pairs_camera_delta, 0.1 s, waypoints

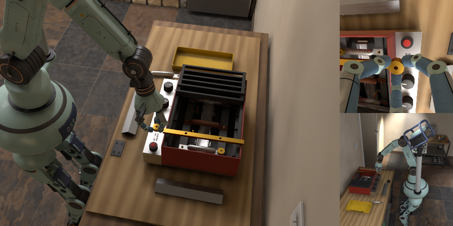R -44 44 1162, 18 74 65, -70 -36 61, 20, tips 0 -18 146, 16 9 147, -16 9 147. Base. Camera 1954, 0 -63 -77

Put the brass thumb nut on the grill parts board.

position x=-54 y=+28 z=+1 rotation rx=-0.4 ry=+4.5 rz=+6.0 grip=-15 thumb thumb_x=+0 thumb_y=+6 thumb_z=-3 index index_x=-9 index_y=-5 index_z=-4 middle middle_x=+9 middle_y=-5 middle_z=-4 | base forward=+0 left=+0 turn_left=+0.0
